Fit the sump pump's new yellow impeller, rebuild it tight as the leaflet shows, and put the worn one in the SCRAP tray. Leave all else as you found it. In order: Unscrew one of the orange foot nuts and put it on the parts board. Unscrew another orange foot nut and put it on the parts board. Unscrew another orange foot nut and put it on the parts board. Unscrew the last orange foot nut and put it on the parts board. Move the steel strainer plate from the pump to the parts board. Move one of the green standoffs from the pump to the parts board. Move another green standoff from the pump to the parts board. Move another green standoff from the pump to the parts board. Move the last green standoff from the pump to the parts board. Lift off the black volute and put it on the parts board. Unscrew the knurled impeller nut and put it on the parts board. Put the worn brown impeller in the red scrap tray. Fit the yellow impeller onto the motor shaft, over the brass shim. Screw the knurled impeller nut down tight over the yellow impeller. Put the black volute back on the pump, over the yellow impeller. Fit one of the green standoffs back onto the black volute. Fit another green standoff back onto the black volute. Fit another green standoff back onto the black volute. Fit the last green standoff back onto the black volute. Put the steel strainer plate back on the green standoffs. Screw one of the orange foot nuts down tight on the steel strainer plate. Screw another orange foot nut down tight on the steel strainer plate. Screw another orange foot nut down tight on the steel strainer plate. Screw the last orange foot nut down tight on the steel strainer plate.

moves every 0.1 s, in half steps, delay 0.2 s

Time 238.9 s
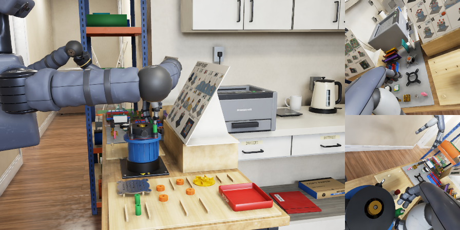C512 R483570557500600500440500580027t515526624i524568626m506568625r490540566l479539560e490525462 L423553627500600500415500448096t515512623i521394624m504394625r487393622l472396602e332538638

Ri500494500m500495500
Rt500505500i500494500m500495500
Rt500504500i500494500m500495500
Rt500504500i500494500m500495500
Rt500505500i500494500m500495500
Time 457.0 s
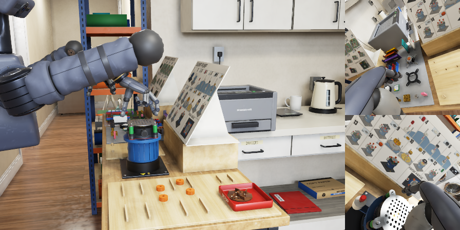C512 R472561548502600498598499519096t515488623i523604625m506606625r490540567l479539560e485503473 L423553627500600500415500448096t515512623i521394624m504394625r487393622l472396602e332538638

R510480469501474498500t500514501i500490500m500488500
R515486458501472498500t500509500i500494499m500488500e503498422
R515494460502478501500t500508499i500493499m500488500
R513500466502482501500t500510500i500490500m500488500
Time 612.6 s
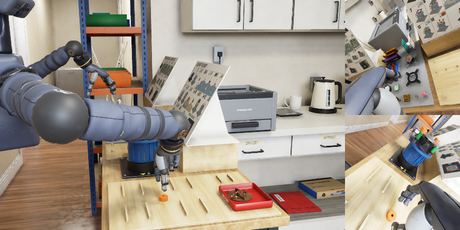C512 R494599477499600504482496598044t515517624i524576625m507577625r490540566l479539560e454531393 L423553627500600500415500448096t515512623i521394624m504394625r487393622l472396602e333538638

hold
hold
R498512499t500504500i500497500m500496500
R498524499t500505500i500496500
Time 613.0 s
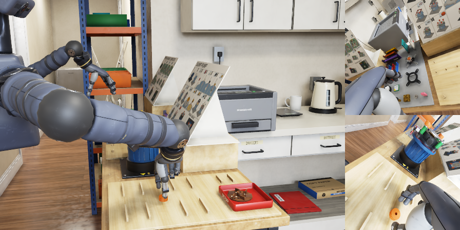C512 R495602477500600504482496598044t515517624i524576625m507577625r490540566l479539560e455531394 L423553627500600500415500448096t515512623i521394624m504394625r487393622l472396602e333538638

R499524502t500505500m500496500
R499516502t500504500i500496500m500496500
R500508500t500504500m500496500
Rt500504500i500497500m500496500
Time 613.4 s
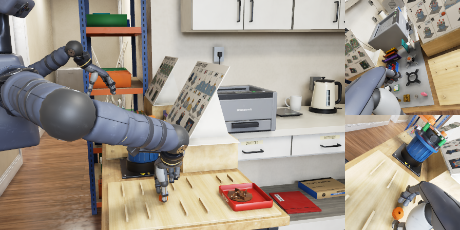C512 R494607477500600504482496598035t515522624i524572625m507572625r490540566l479539560e456530395 L423553627500600500415500448096t515512623i521394624m504394625r487393622l472396602e333538638

Rt500504500i500497500m500496500
Rt500504500i500497501m500496501
Rt500505500i500497501m500496501
Rt500505500i500496500m500495500
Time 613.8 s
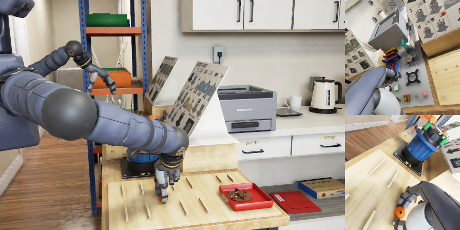C512 R494607477500600504482496598027t515525625i524568625m507567625r490540566l479539560e457530395 L423553627500600500415500448096t515512623i521394624m504394625r487393622l472396602e333538638

Rt500505500i500494500m500494500
Rt500500499i500494500m500499500
Ri500494500m500500499
Rt500506499i500498499m499496498
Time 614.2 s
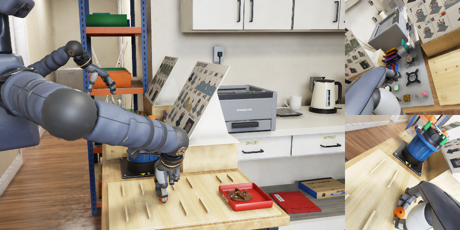C512 R494607477500600504482496598020t515528625i524563626m507563627r490540566l479539560e457530395 L423553627500600500415500448096t515512623i521394624m504394625r487393622l472396602e333538638

Rt500512498i499498499m499493498r500500498l500500498
Rt501514497i499498498r500500497l501500497
Rt501514497i499496499m500494498r500500497
Ri499495498m500493497r500500497l501501497
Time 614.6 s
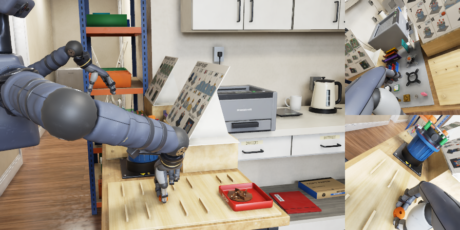C512 R494607477500600504482496598019t515528625i524561626m506562626r490540565l478539558e457530395 L423553627500600500415500448096t515512623i521394624m504394625r487393622l472396602e333538638

Rt501514496i499494498r500500497
R500496500m500492497r500500497l500500498
R500476500r500500497l500500498
R500456500l500500498
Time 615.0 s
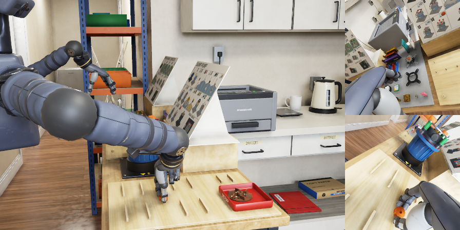C512 R494607477500600504482496598018t515529625i524561625m506562626r490540561l479540555e456530395 L423553627500600500415500448096t515512623i521394624m504394625r487393622l472396602e333538638

R500456500500498500500r500501497l500501498
R500464500500494500500
R499460502500484500500
R499448504500470500500r499501499l500501499
